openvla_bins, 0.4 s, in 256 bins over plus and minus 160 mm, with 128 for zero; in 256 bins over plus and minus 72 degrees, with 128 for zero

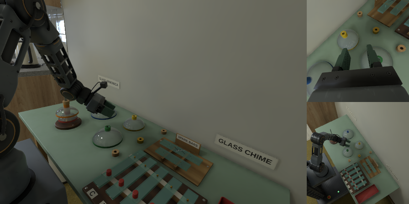R -201 42 727, 78 51 36, 18 38 -91, 46. Camera 439, 8 -93 -36

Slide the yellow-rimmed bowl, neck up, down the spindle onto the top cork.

185 120 172 128 129 125 124
